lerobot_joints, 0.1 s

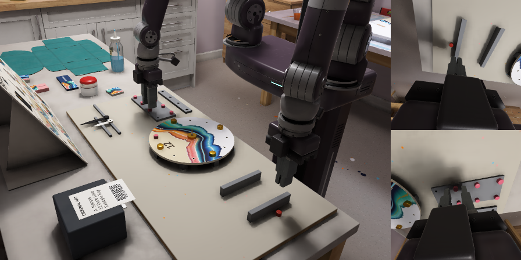R joints 7 21 39 99 0 20 -7, 399 -232 51, 1 0 -100, -1 -100 0, 27. L joints 23 18 29 110 0 23 -23, 365 317 94, 1 0 -100, 0 -100 0, 3. Torso joints 715. Base. Camera 862 685 562, -50 -70 -51, -83 56 3
{"right_j1.pos": 7.4, "right_j2.pos": 20.7, "right_j3.pos": 39.2, "right_j4.pos": 99.5, "right_j5.pos": 0.3, "right_j6.pos": 20.1, "right_j7.pos": -7.2, "right_grip.pos": 29, "left_j1.pos": 22.9, "left_j2.pos": 17.7, "left_j3.pos": 28.9, "left_j4.pos": 110.1, "left_j5.pos": 0.2, "left_j6.pos": 22.6, "left_j7.pos": -23.0, "left_grip.pos": 3, "t1.pos": 714.8, "forward.pos": 0.0, "left.pos": 0.0, "turn_left.pos": 0.0}

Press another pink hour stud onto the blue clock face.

{"right_j1.pos": 7.3, "right_j2.pos": 21.9, "right_j3.pos": 39.6, "right_j4.pos": 98.8, "right_j5.pos": 0.3, "right_j6.pos": 19.1, "right_j7.pos": -7.1, "right_grip.pos": 29, "left_j1.pos": 22.9, "left_j2.pos": 17.8, "left_j3.pos": 28.8, "left_j4.pos": 110.0, "left_j5.pos": 0.2, "left_j6.pos": 22.7, "left_j7.pos": -22.9, "left_grip.pos": 7, "t1.pos": 714.7, "forward.pos": 0.0, "left.pos": -0.1, "turn_left.pos": 0.0}
